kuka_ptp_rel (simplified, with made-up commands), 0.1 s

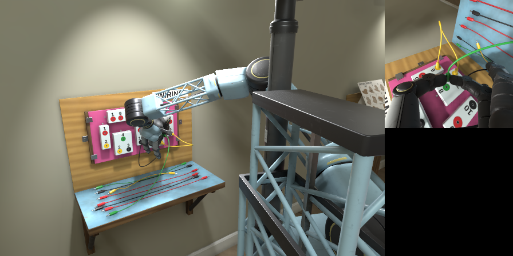R joints -92 55 65 86 -104 87 -50, -318 782 964, 37 72 -58, -55 -34 -76, 4, tips 0 -16 159, 30 93 177, 0 11 162, -30 93 177. Torso joints 333. Base. Camera -375 -359 1342, 16 94 -29, 98 -17 -1

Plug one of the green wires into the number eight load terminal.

PTP_REL {A1 -0.21, A2 0.11, A3 -0.10, A4 -0.41, A5 -0.02, A6 -0.03, A7 -0.20}
GRIP(0.0)
